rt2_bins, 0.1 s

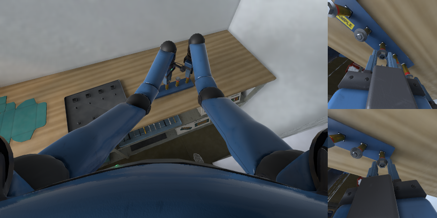R 695 -173 110, -1 0 -100, 82 -58 0, 30. L 643 -31 109, -1 0 -100, 82 -58 -1, 30. Base. Camera 95 -1 756, 47 -1 -88, -2 -100 0

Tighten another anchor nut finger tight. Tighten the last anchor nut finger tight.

0 128 128 128 128 128 173 173 128 128 128 128 127 172 173 128 128 128
